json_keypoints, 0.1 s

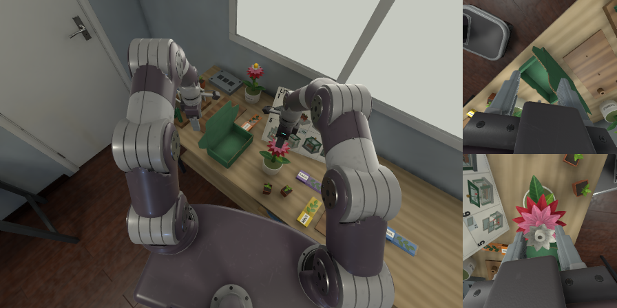R 523 -43 1079, 0 0 -100, -100 9 0, 46. L 490 307 1117, -1 -1 -100, 97 26 -1, 60. Base. Camera 8 20 1794, 48 14 -87, 28 -96 0
{"right": {"points": [522.4, -43.1, 1199.4, 556.0, -46.1, 1079.5, 489.9, -39.9, 1079.2]}, "left": {"points": [490.9, 308.2, 1236.5, 528.3, 317.7, 1116.1, 451.4, 297.1, 1116.9]}, "base": [0.0, 0.0, 0.000]}

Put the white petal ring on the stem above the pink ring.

{"right": {"points": [522.1, -43.9, 1196.0, 554.2, -46.7, 1076.1, 490.9, -40.7, 1075.9]}, "left": {"points": [490.9, 307.9, 1236.6, 528.3, 317.6, 1116.2, 451.3, 297.0, 1117.0]}, "base": [0.1, -0.2, 0.000]}
